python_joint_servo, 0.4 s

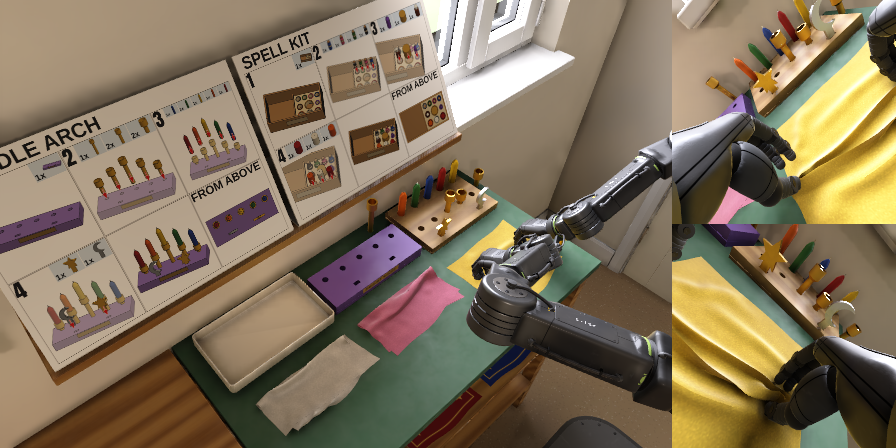R joints 95 32 -119 112 42 -64 99, 519 -89 13, 1 0 -100, 100 0 1, 21, tips 13 23 105, 18 56 105, 3 57 105, -11 56 103, -23 58 92. L joints 99 31 -117 115 47 -67 98, 510 74 43, 0 0 -100, -100 0 0, 16, tips 11 -25 104, 20 -54 106, 3 -54 106, -11 -56 103, -24 -56 92. Torso joints 647. Base. Camera 120 905 1091, 53 -45 -72, -65 -76 0
right.servo_j([1.663, 0.566, -2.072, 1.953, 0.741, -1.114, 1.723])
right.gripper.move(0.021)
right.move_thumb(0.013, 0.023, 0.105)
right.move_index(0.018, 0.056, 0.105)
right.move_middle(0.003, 0.057, 0.105)
right.move_ring(-0.011, 0.056, 0.103)
right.move_little(-0.023, 0.058, 0.092)
left.servo_j([1.720, 0.546, -2.034, 2.000, 0.819, -1.170, 1.715])
left.gripper.move(0.016)
left.move_thumb(0.011, -0.025, 0.104)
left.move_index(0.020, -0.054, 0.106)
left.move_middle(0.003, -0.054, 0.106)
left.move_ring(-0.011, -0.056, 0.103)
left.move_little(-0.024, -0.056, 0.092)
torso.move(0.647)
base.move(0.000, 0.000, 0.000)

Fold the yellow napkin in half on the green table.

right.servo_j([1.660, 0.565, -2.073, 1.952, 0.736, -1.114, 1.726])
right.gripper.move(0.023)
right.move_thumb(0.012, 0.021, 0.105)
right.move_index(0.018, 0.056, 0.106)
right.move_ring(-0.011, 0.056, 0.102)
left.servo_j([1.719, 0.550, -2.034, 2.018, 0.814, -1.181, 1.727])
left.gripper.move(0.050)
left.move_thumb(0.011, -0.008, 0.104)
left.move_index(0.018, -0.071, 0.105)
left.move_middle(0.003, -0.071, 0.106)
left.move_ring(-0.010, -0.070, 0.102)
left.move_little(-0.023, -0.072, 0.092)
